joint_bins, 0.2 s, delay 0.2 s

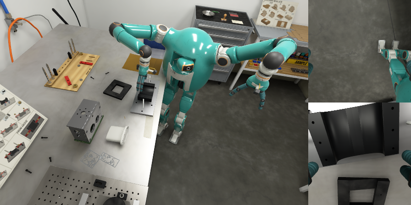R joints 96 65 -71 121 -82 89 -118, 388 -157 1022, 6 -2 -100, 97 26 5, 115, tips 0 -67 146, 12 65 147, -12 65 147. L joints 4 129 17 94 -51 95 -75, 352 436 1193, 1 0 -100, 0 -100 0, 126, tips 0 75 145, 12 -74 147, -12 -74 147. Torso joints 481. Base. Camera 1122 287 1804, -60 -28 -75, -50 86 8

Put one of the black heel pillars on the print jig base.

119 152 129 132 113 121 142 177 128 130 128 128 122 128 128 122 128 129 128 128 128 128 128 128 255 128 128 128 128 128 128 128 128 128 128 128 128 128
